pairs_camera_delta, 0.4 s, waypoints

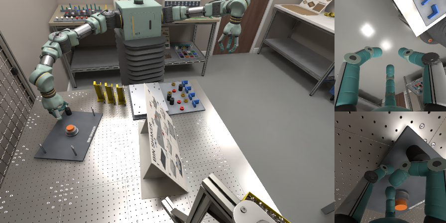R -567 30 982, -4 74 67, 100 0 6, 8, tips 0 0 147, 16 -1 101, -16 10 108. L 356 -373 1105, -6 72 69, -100 1 -9, 37, tips 0 27 146, 23 -13 147, -23 -13 146. Base. Camera 767, 6 -72 -69

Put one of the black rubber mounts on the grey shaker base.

R: position x=+16 y=+7 z=-5 rotation rx=+0.8 ry=+1.1 rz=+2.5 grip=+1 thumb thumb_x=+0 thumb_y=+0 thumb_z=+0 index index_x=-14 index_y=+20 index_z=-1 middle middle_x=+0 middle_y=+0 middle_z=+0 | L: position x=+1 y=+2 z=+0 rotation rx=+0.2 ry=-0.1 rz=+0.1 grip=+1 index index_x=-1 index_y=+1 index_z=+0 middle middle_x=+0 middle_y=+0 middle_z=+0 | base forward=+0 left=+0 turn_left=+0.0
